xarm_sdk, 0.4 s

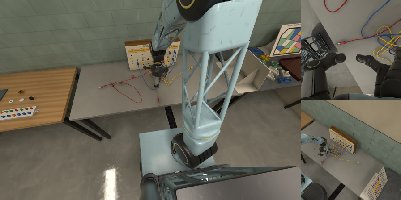R 536 54 149, -10 -6 -99, 92 -39 -7, 27, tips 0 -26 158, 30 124 157, 0 24 160, -30 125 157. Base. Camera 8 194 781, 52 -8 -85, -14 -99 0
arm.set_servo_cartesian([536.3, 54.1, 149.0, -175.8, 5.5, 67.6])
arm.set_gripper_position(151)
arm.move_thumb(0.0, -26.2, 158.0)
arm.move_index(30.3, 124.1, 157.1)
arm.move_middle(0.0, 24.0, 160.3)
arm.move_ring(-30.3, 124.6, 157.1)
base.move(0.0, 0.0, 0.0)

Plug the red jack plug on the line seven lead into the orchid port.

arm.set_servo_cartesian([506.3, 52.5, 103.0, -179.5, 4.7, 34.3])
arm.move_thumb(0.0, -26.2, 158.3)
arm.move_index(30.3, 123.9, 157.2)
arm.move_middle(0.0, 23.9, 160.4)
arm.move_ring(-30.3, 124.8, 156.9)
base.move(0.1, 0.0, 0.0)
